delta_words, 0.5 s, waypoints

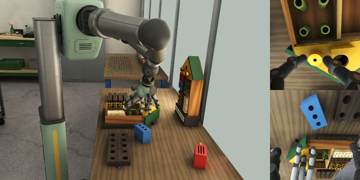R 63 477 1092, -7 95 30, -98 0 -21, 126, tips 0 -75 145, 23 103 129, 0 74 147, -23 103 129. L 88 559 1266, -1 100 -5, 10 5 99, 30, tips 0 24 145, 23 -103 129, 0 -23 146, -23 -100 132. Base. Camera 659, 1 33 94, 100 -4 0

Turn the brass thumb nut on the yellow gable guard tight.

R right 0 close 1t500500500i500500500m500500500r500500500 L away 1 cw 17 close 24t500483495i500506505m500523492r500503503 B500500500
